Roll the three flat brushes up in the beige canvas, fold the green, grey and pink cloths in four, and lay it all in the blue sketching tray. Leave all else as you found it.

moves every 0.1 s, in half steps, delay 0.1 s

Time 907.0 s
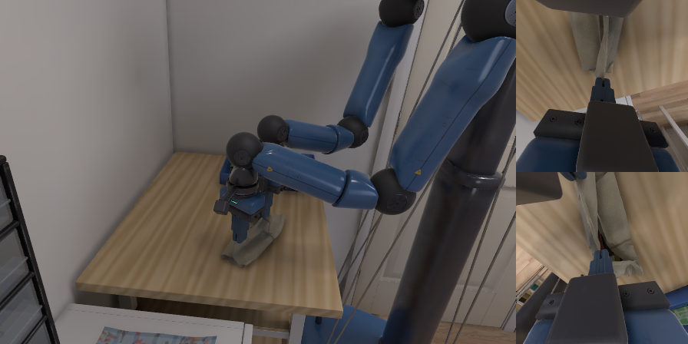C527 R514626442497600491415503553002e578582494 L499626415500600505580503440002e577583405

R524502488497500503500 L525502483502496501500
R526506487 L525504483502498501500
R527506485499498502500 L525506483502498501500
R527508487497498503500 L525510483503498503500
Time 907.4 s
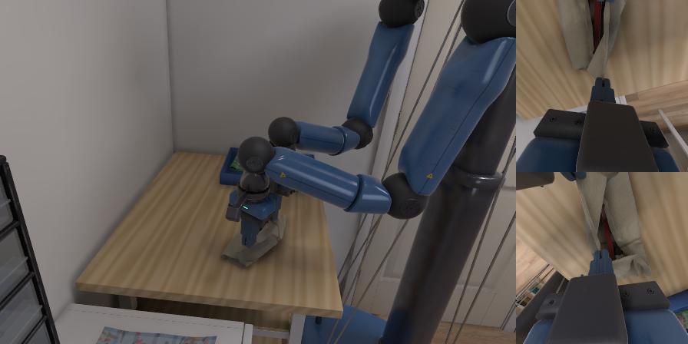C527 R519626439495599489415502553002e582583496 L504626411499600508581505441002e583584404

R526510487497500503500 L525510483503498503500
R526512487497500503500 L525510483502496501500
R524514490499498502500 L523512484504496501500
R522514490499498502500 L521512484
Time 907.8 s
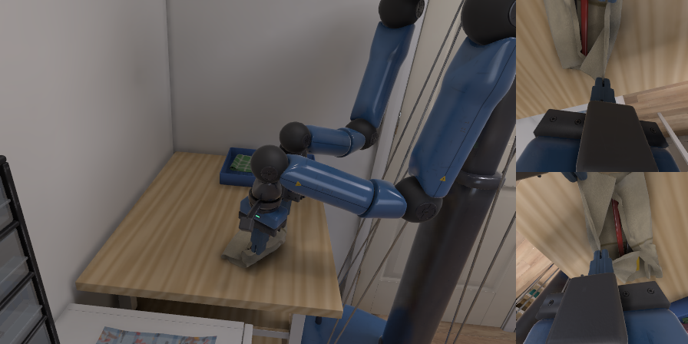C527 R525628435493599486415501553002e586584498 L510628408497599510582508443002e590585403

R520514491499500502500 L519514487502498501500
R520516491499500502500 L517514487503498503500
R518516491499500502500 L517516487503498503500
R518520491499498502500 L515520488502498501500
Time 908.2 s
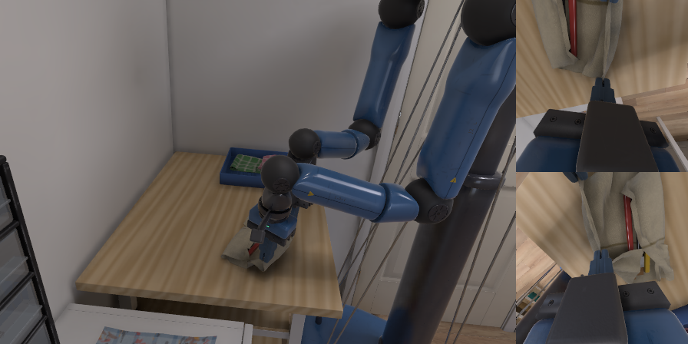C527 R529631433490598484415500552002e589585499 L515631405496599513583511445002e596586403

R519524493499498502500 L515522488502496501500
R517522493499500502500 L513522488
R515520494499500502500 L512520491502498501500
R510516497 L508514492
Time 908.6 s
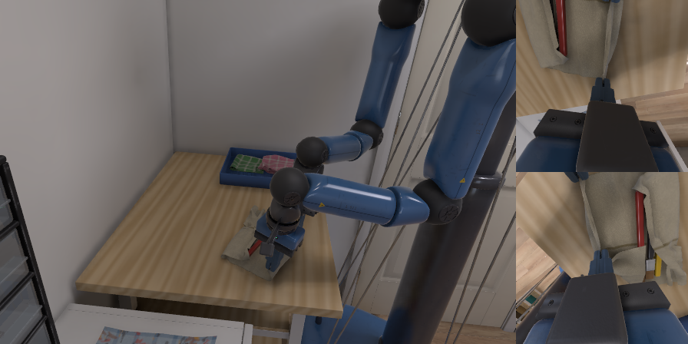C527 R533636431488598482414499551002e592585501 L518636403495599515584513447002e600586403

R506512498 L505510495
R504508501500500500500
hold
L499500498
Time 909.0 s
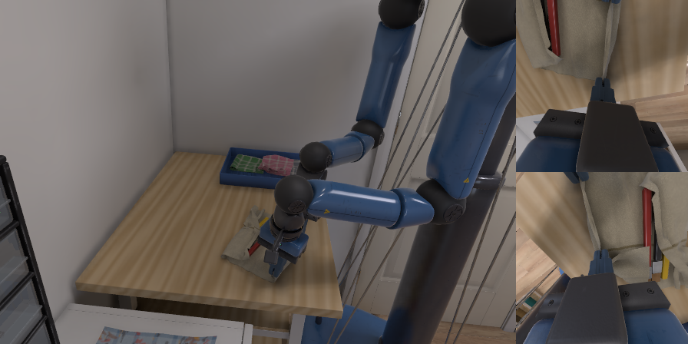C527 R534638430487597481414499551002e593585502 L520638402495598517584513447002e602586403

hold
hold
R502506499 L499506498
R503512497 L501510498
